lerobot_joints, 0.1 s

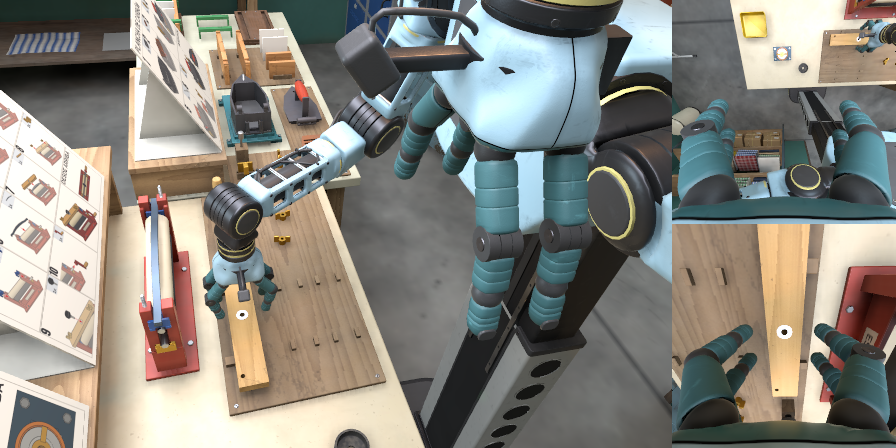R joints 11 9 -35 86 14 -90 31, 404 -101 878, 0 0 -100, 100 4 0, 64, tips 18 -40 131, 19 40 131, -19 39 131, -19 -40 131. L joints 169 72 -120 124 -44 116 -34, 272 282 1418, 0 0 -100, 0 -100 0, 112, tips 19 66 131, 19 -66 131, -19 -66 131, -19 66 131. Torso joints 899. Base. Camera 418 487 1636, -21 -69 -69, -97 22 7
{"right_j1.pos": 11.2, "right_j2.pos": 9.3, "right_j3.pos": -35.0, "right_j4.pos": 86.3, "right_j5.pos": 14.0, "right_j6.pos": -90.3, "right_j7.pos": 31.2, "right_grip.pos": 57, "right_thumb_x.pos": 18.2, "right_thumb_y.pos": -40.2, "right_thumb_z.pos": 131.0, "right_index_x.pos": 18.6, "right_index_y.pos": 39.5, "right_index_z.pos": 131.2, "right_middle_x.pos": -18.6, "right_middle_y.pos": 39.5, "right_middle_z.pos": 131.3, "right_ring_x.pos": -18.6, "right_ring_y.pos": -40.2, "right_ring_z.pos": 131.4, "left_j1.pos": 168.8, "left_j2.pos": 72.3, "left_j3.pos": -119.6, "left_j4.pos": 123.6, "left_j5.pos": -44.3, "left_j6.pos": 115.6, "left_j7.pos": -34.0, "left_grip.pos": 100, "left_thumb_x.pos": 18.6, "left_thumb_y.pos": 66.1, "left_thumb_z.pos": 131.0, "left_index_x.pos": 18.6, "left_index_y.pos": -66.1, "left_index_z.pos": 131.0, "left_middle_x.pos": -18.6, "left_middle_y.pos": -66.1, "left_middle_z.pos": 131.0, "left_ring_x.pos": -18.6, "left_ring_y.pos": 66.1, "left_ring_z.pos": 131.0, "t1.pos": 899.0, "forward.pos": 0.0, "left.pos": 0.0, "turn_left.pos": 0.0}

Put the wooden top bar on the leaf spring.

{"right_j1.pos": 11.3, "right_j2.pos": 9.1, "right_j3.pos": -35.2, "right_j4.pos": 84.3, "right_j5.pos": 13.9, "right_j6.pos": -88.5, "right_j7.pos": 30.9, "right_grip.pos": 57, "right_thumb_x.pos": 18.2, "right_thumb_y.pos": -40.1, "right_thumb_z.pos": 131.0, "right_index_x.pos": 18.6, "right_index_y.pos": 39.9, "right_index_z.pos": 130.6, "right_middle_x.pos": -18.6, "right_middle_y.pos": 39.8, "right_middle_z.pos": 131.3, "right_ring_x.pos": -18.6, "right_ring_y.pos": -39.6, "right_ring_z.pos": 130.9, "left_j1.pos": 168.8, "left_j2.pos": 72.2, "left_j3.pos": -119.6, "left_j4.pos": 123.6, "left_j5.pos": -44.3, "left_j6.pos": 115.6, "left_j7.pos": -34.0, "left_grip.pos": 100, "left_thumb_x.pos": 18.6, "left_thumb_y.pos": 66.1, "left_thumb_z.pos": 131.0, "left_index_x.pos": 18.6, "left_index_y.pos": -66.1, "left_index_z.pos": 131.0, "left_middle_x.pos": -18.6, "left_middle_y.pos": -66.1, "left_middle_z.pos": 131.0, "left_ring_x.pos": -18.6, "left_ring_y.pos": 66.1, "left_ring_z.pos": 131.0, "t1.pos": 898.9, "forward.pos": -0.1, "left.pos": 0.0, "turn_left.pos": 0.0}
